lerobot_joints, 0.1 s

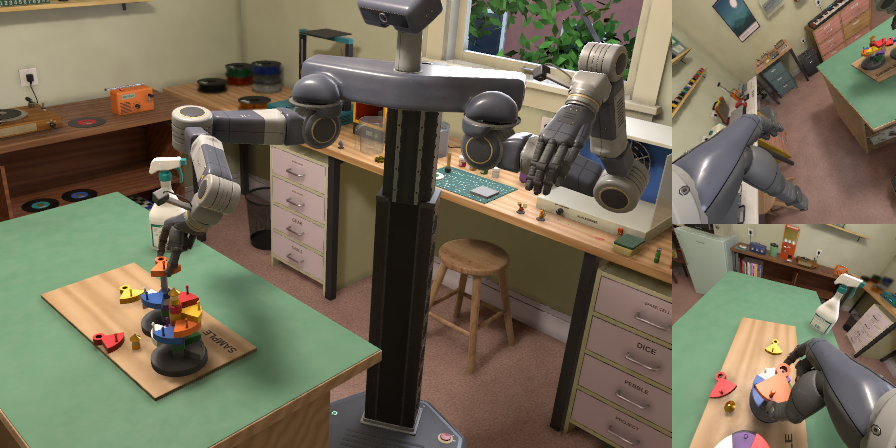R joints 48 92 -98 81 66 -115 173, 489 -410 181, 26 -27 -93, -72 -69 0, 40, tips 15 10 124, 15 84 125, 7 45 63, -10 42 56, -22 42 51. L joints 72 88 -25 98 -83 115 -172, 373 340 437, 2 -5 -100, -92 38 -4, 96, tips 15 12 123, 21 -106 124, 4 -106 125, -13 -107 122, -28 -104 102. Torso joints 647. Base. Camera 1634 304 885, -87 -25 -42, -29 96 3
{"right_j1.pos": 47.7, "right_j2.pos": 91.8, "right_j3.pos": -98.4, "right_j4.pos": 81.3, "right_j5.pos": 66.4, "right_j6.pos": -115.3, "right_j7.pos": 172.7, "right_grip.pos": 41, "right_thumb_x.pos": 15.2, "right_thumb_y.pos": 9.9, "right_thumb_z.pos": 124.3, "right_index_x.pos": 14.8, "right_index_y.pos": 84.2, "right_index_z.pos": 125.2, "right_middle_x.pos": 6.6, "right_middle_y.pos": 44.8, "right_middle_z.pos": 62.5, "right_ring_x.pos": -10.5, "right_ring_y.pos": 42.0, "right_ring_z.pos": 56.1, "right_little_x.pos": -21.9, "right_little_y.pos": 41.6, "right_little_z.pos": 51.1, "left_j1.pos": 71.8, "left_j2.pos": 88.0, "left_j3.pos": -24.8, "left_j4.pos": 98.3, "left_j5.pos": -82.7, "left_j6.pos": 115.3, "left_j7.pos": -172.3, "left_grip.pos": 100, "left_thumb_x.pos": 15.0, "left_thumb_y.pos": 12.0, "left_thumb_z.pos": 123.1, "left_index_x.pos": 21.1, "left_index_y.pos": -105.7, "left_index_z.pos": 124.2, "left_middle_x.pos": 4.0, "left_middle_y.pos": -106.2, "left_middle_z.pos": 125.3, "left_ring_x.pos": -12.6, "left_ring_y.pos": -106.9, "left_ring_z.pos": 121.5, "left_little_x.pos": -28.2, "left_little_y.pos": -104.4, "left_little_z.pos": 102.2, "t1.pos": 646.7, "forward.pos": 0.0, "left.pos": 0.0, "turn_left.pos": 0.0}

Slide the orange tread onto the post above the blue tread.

{"right_j1.pos": 48.0, "right_j2.pos": 90.4, "right_j3.pos": -98.1, "right_j4.pos": 82.6, "right_j5.pos": 64.8, "right_j6.pos": -115.4, "right_j7.pos": 172.6, "right_grip.pos": 26, "right_thumb_x.pos": 15.8, "right_thumb_y.pos": 21.1, "right_thumb_z.pos": 123.9, "right_index_x.pos": 15.6, "right_index_y.pos": 73.8, "right_index_z.pos": 125.0, "right_middle_x.pos": 6.6, "right_middle_y.pos": 44.3, "right_middle_z.pos": 62.8, "right_ring_x.pos": -10.1, "right_ring_y.pos": 41.5, "right_ring_z.pos": 56.5, "right_little_x.pos": -21.2, "right_little_y.pos": 41.2, "right_little_z.pos": 51.1, "left_j1.pos": 71.8, "left_j2.pos": 88.2, "left_j3.pos": -24.7, "left_j4.pos": 98.1, "left_j5.pos": -82.7, "left_j6.pos": 115.3, "left_j7.pos": -172.3, "left_grip.pos": 100, "left_thumb_x.pos": 15.0, "left_thumb_y.pos": 12.0, "left_thumb_z.pos": 123.1, "left_index_x.pos": 21.1, "left_index_y.pos": -105.6, "left_index_z.pos": 124.2, "left_middle_x.pos": 3.9, "left_middle_y.pos": -106.2, "left_middle_z.pos": 125.3, "left_ring_x.pos": -12.6, "left_ring_y.pos": -106.9, "left_ring_z.pos": 121.5, "left_little_x.pos": -28.2, "left_little_y.pos": -104.4, "left_little_z.pos": 102.2, "t1.pos": 645.5, "forward.pos": -0.1, "left.pos": 0.1, "turn_left.pos": 0.0}
